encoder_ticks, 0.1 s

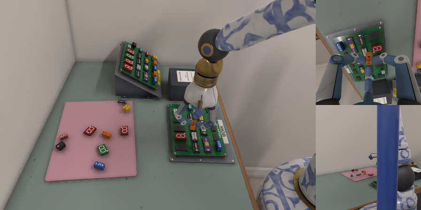R joints -1 12 -32 120 10 48 6, 396 -174 85, 4 -1 -100, 74 -68 4, 16, tips 0 -14 134, 13 9 131, -16 9 133. Torso joints 483. Base. Camera 526 374 594, -3 -78 -63, -100 -1 6
2038,2187,1686,3410,2159,2593,2114,16,0,-14,134,13,9,131,-16,9,133,483,0,0,2048

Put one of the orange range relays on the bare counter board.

2073,2126,1676,3507,2123,2548,1988,1,0,-11,132,11,6,129,-16,9,133,483,0,0,2048
